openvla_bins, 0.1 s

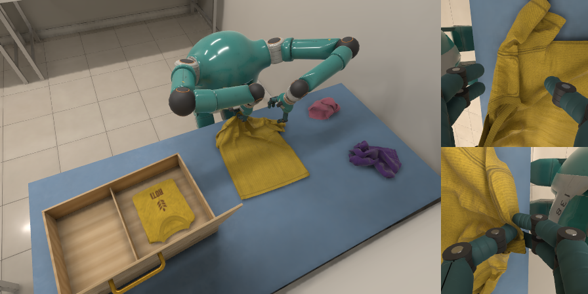R 84 -154 1202, -22 24 95, -38 -91 14, 0, tips 0 -5 142, 12 6 144, -12 7 145. L 266 -163 1224, -20 29 94, 38 91 -20, 67, tips 0 42 145, 12 -41 147, -12 -41 147. Base. Camera 1030, 5 -57 -82

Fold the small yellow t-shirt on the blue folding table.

129 126 123 126 129 127 0 128 128 128 128 128 128 128 128 128 128 128 128 128 128 128 135 128 128 128 128 128 128 128 128 128 128 128 128
